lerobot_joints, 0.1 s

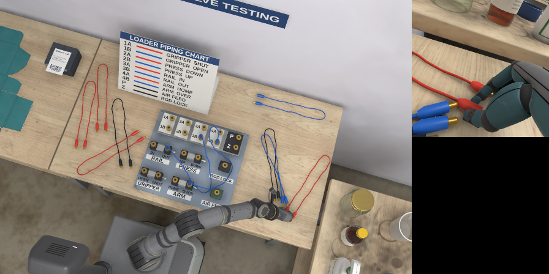R joints 45 40 -10 87 135 -19 -75, 395 -494 4, 40 -14 -91, -32 -95 0, 3, tips 13 27 104, 14 49 106, 5 37 58. Torso joints 496. Base. Camera 31 -221 1957, 28 7 -96, 29 -96 2
{"j1.pos": 44.6, "j2.pos": 40.2, "j3.pos": -10.1, "j4.pos": 87.0, "j5.pos": 135.4, "j6.pos": -19.5, "j7.pos": -74.9, "grip.pos": 4, "thumb_x.pos": 13.3, "thumb_y.pos": 27.2, "thumb_z.pos": 104.4, "index_x.pos": 14.1, "index_y.pos": 48.8, "index_z.pos": 105.7, "middle_x.pos": 5.3, "middle_y.pos": 37.0, "middle_z.pos": 57.8, "t1.pos": 495.8, "forward.pos": 0.0, "left.pos": 0.0, "turn_left.pos": 0.0}

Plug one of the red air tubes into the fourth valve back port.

{"j1.pos": 44.5, "j2.pos": 40.5, "j3.pos": -10.2, "j4.pos": 87.0, "j5.pos": 135.3, "j6.pos": -19.4, "j7.pos": -74.7, "grip.pos": 0, "thumb_x.pos": 13.3, "thumb_y.pos": 34.9, "thumb_z.pos": 101.8, "index_x.pos": 14.3, "index_y.pos": 40.8, "index_z.pos": 103.2, "middle_x.pos": 5.3, "middle_y.pos": 37.0, "middle_z.pos": 55.1, "t1.pos": 495.8, "forward.pos": -0.1, "left.pos": 0.0, "turn_left.pos": 0.0}
